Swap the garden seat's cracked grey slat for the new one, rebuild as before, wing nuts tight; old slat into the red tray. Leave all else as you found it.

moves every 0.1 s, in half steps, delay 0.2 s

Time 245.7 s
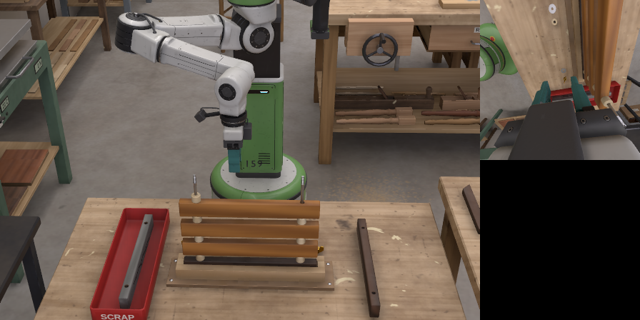C533 R495748615500600500495500400042e427673662

R553592496
R553592496
R553590496e541566457
R553590496e543564460
R551590495
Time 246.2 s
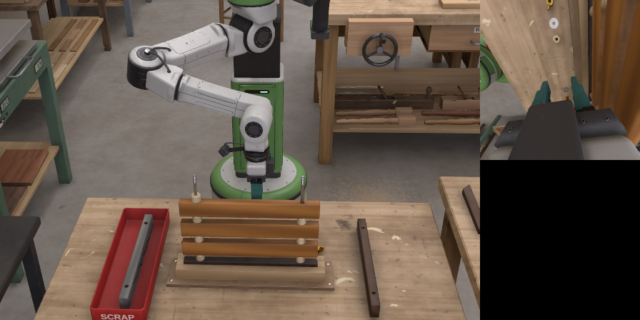C533 R510774613500600500495500400042e437693649

R550588496
R546580496
R534558496
R522536498
R511516501
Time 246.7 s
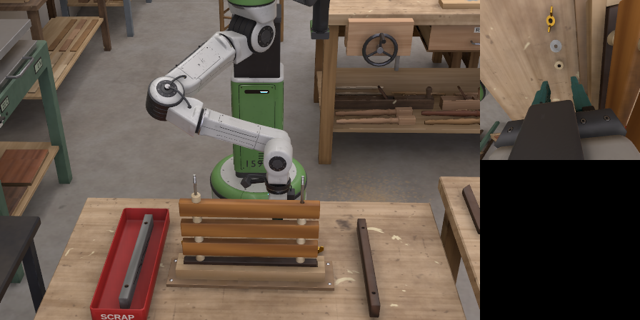C533 R524798612500600500495500400042e448710642

hold
R500500500
hold
R500502500
R500512500
R500526500
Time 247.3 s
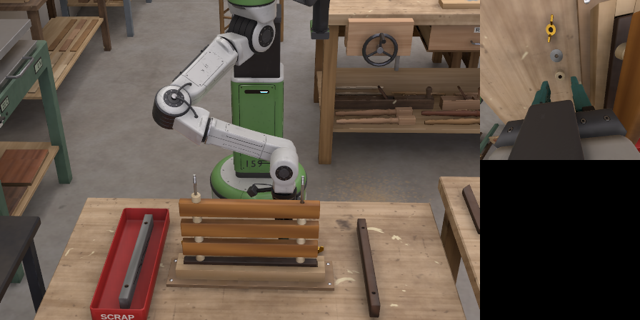C533 R525801612500600500495500400042e450712641

R500542500e509520500
R500550500
R500542500
R500528500
R499514502
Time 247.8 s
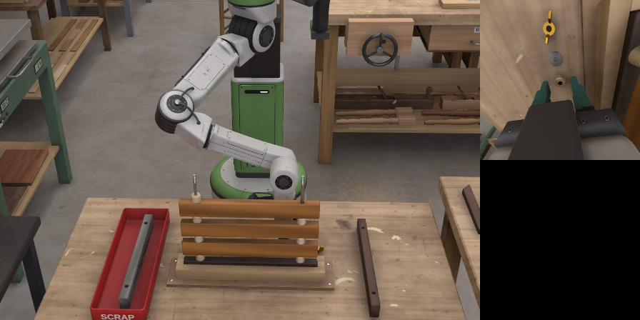C533 R525810612500600500495500400042e452718642

hold
hold
R500498500500498500460
R500498500500498500460
R500500500500500500460
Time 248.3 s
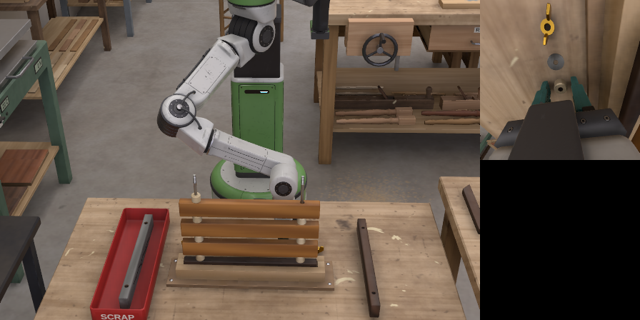C533 R525813612500600500496500400042e452719642

R500500500500502500461
hold
R500498500500500500500
hold
hold
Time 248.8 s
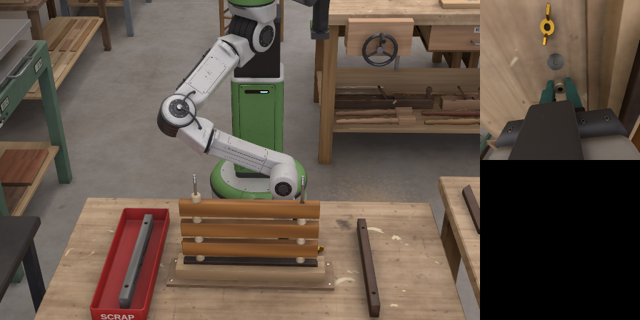C533 R525813612500600500495500400023e452719642

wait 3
R500482500
R500462500
R500434500
R502412501e484444491
R504398500e486432488
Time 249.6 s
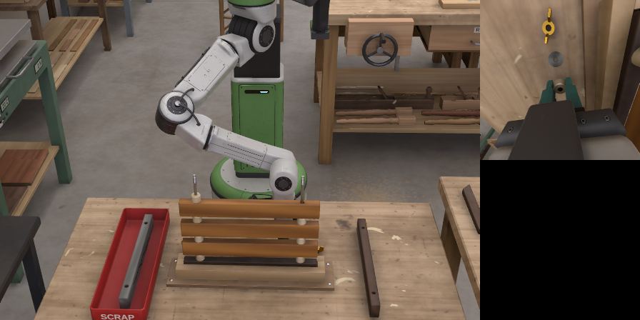C533 R525802612500600500495500400023e450715642

R506394501e491432488
R511392501
R512392502
R513394501
R513394501e502430492
